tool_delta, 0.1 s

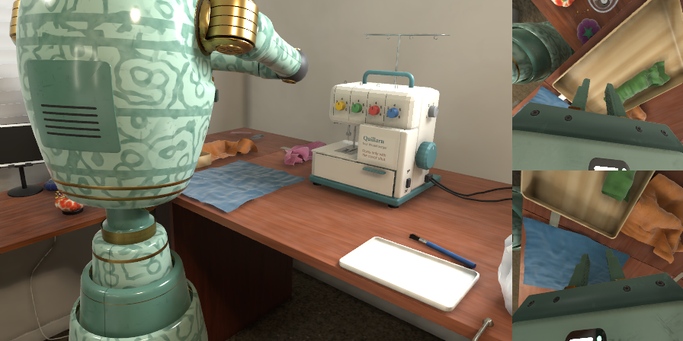R -160 272 1300, 1 100 1, 10 -1 99, 30. L -372 275 1310, 0 100 0, 10 0 100, 29. Base. Camera 416, 0 31 95, 100 0 0

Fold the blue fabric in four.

R500500500 L500500500 B485508446
